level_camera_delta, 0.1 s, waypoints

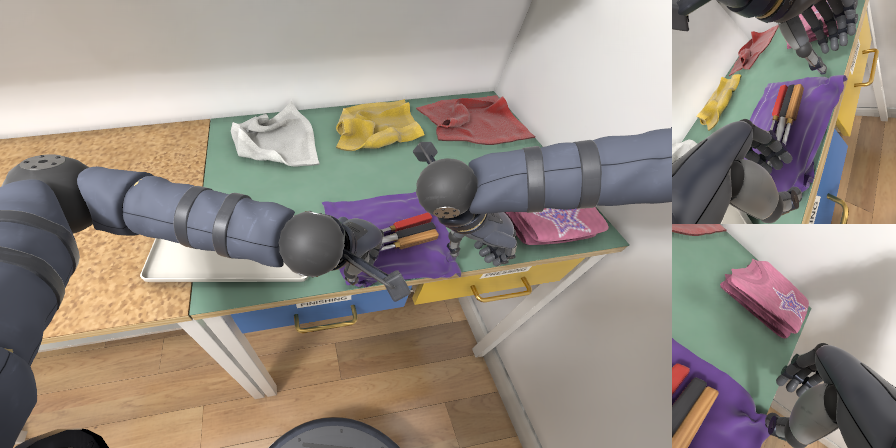R 238 485 324, 1 100 1, 97 -1 22, 35, tips 15 22 124, 21 71 126, 4 72 125, -12 71 122, -28 74 109. L 44 494 288, 1 100 1, -55 1 -84, 30, tips 15 -24 124, 21 -69 125, 4 -69 125, -12 -70 122, -28 -72 109. Base. Head 5 52. Camera 1343, 0 79 62, 100 0 0

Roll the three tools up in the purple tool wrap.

R502500500500500500501t500499500i500499500m500500500r499499500l500500500 L500500502500501500507t500505500i500495500m500495500r500495500l500495500 B499500500 E497498
